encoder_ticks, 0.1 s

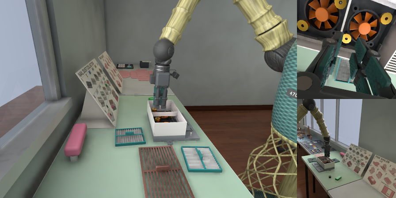R joints 143 15 17 116 -40 -36 37, 659 -181 134, 1 0 -100, -2 100 0, 24. Torso joints 570. Base. Camera 797 507 426, -12 -92 -36, -99 11 4
3672,2224,2236,3372,1593,1638,2474,24,570,0,0,2048

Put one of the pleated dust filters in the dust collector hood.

3630,2208,2264,3298,1612,1605,2452,24,570,0,0,2048
